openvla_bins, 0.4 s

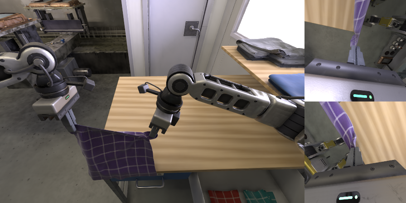R 4 104 428, -30 75 59, 28 -52 81, 2. L -249 79 398, 1 84 54, 4 54 -84, 2. Base. Head 0 43. Camera 1361, 0 -73 -68

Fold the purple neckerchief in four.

127 119 164 133 133 131 0 127 118 167 132 128 128 1 128 128 128 128 128
